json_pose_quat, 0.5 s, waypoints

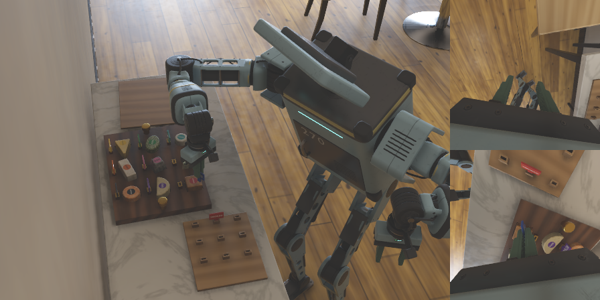R 440 -239 125, 1 -1 -100, 100 6 1, 3. L 328 391 182, 0 0 -100, 59 -81 0, 48. Base. Camera 1306 750 1441, -52 -52 -68, -72 70 1
{"right": {"position": [0.440, -0.239, 0.125], "rotation": [0.005, 0.686, 0.727, 0.001], "gripper": 0.003}, "left": {"position": [0.328, 0.391, 0.182], "rotation": [0.001, -0.950, -0.312, 0.000], "gripper": 0.048}, "base": [0.000, 0.000, 0.000]}

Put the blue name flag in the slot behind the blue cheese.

{"right": {"position": [0.410, -0.393, 0.114], "rotation": [0.004, 0.856, 0.517, -0.003], "gripper": 0.000}, "left": {"position": [0.328, 0.392, 0.182]}}
